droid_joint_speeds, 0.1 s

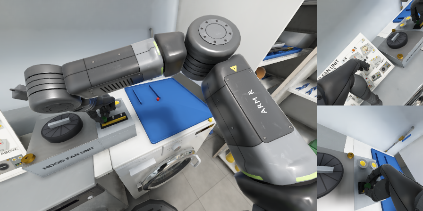R joints 127 1 -102 96 85 -92 115, 461 67 130, 0 0 -100, 93 -38 0, 12, tips 15 32 124, 24 59 126, 7 60 125, -10 42 58, -22 41 52. L joints 126 100 -76 124 97 -92 20, 331 422 204, 0 0 -100, -100 9 0, 96, tips 15 12 123, 21 -106 124, 4 -106 125, -13 -107 122, -28 -104 102. Torso joints 204. Base. Head -20 35. Camera 141 -27 445, 69 -28 -67, -34 -94 5

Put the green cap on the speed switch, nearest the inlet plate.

[0.00, 0.00, 0.00, 0.00, 0.00, 0.00, 0.00, 1.00, 0.000, 0.000, 0.000, 0.000, 0.000, 0.000, 0.000, 0.000, 0.000, 0.000, 0.000, 0.000, 0.000, 0.000, 0.000, 0.00, 0.00, 0.00, 0.00, 0.00, 0.00, 0.00, 0.00, 0.000, 0.000, 0.000, 0.000, 0.000, 0.000, 0.000, 0.000, 0.000, 0.000, 0.000, 0.000, 0.000, 0.000, 0.000, 0.000, 0.000, 0.000, 0.00, 0.00, 0.00]
